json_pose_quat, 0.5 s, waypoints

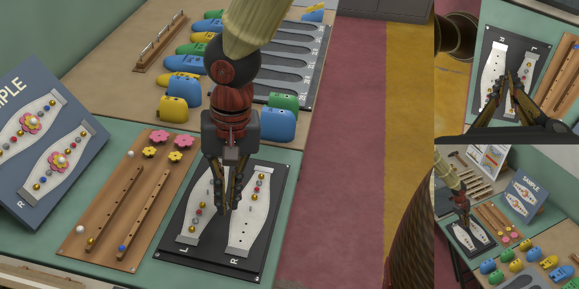R 484 -57 65, 1 0 -100, 96 26 1, 9. Camera 362 523 651, 19 -77 -62, -97 -23 0
{"arm": {"position": [0.484, -0.057, 0.065], "rotation": [0.005, 0.606, 0.795, 0.004], "gripper": 0.009}}

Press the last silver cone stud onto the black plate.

{"arm": {"position": [0.447, -0.052, 0.058], "rotation": [0.002, 0.606, 0.795, 0.003], "gripper": 0.000}}
